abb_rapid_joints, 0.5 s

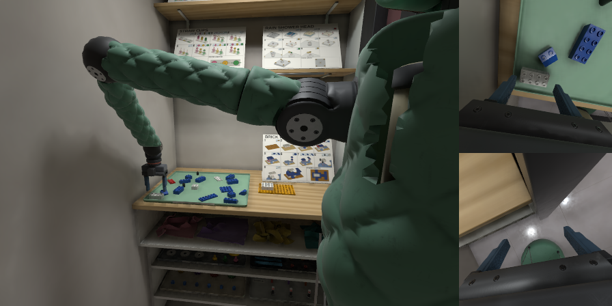R joints 60 39 -99 143 -146 98 -76, 423 -61 24, 34 0 -94, 0 -100 0, 110. L joints 29 110 -72 95 108 -49 -7, 371 918 55, 0 0 -100, 20 -98 0, 75. Torso joints 758. Base. Camera -505 241 472, 92 31 -22, 32 -95 0
T_ROB_R: MoveAbsJ [59.8,39.0,-98.8,143.4,-146.0,97.8,-76.4], vmax, fine, tool0;
T_ROB_R: g_MoveTo 110.0;
T_ROB_L: MoveAbsJ [29.5,109.8,-71.7,95.4,108.2,-49.2,-6.6], vmax, fine, tool0;
T_ROB_L: g_MoveTo 75.5;
Set_torso [757.7];
Set_base [0.0,0.0,0.0];

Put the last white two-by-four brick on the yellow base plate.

T_ROB_R: MoveAbsJ [59.8,38.9,-98.8,143.4,-146.0,97.9,-76.4], vmax, fine, tool0;
T_ROB_L: MoveAbsJ [29.0,108.3,-72.4,94.1,107.9,-48.2,-6.7], vmax, fine, tool0;
T_ROB_L: g_MoveTo 79.5;
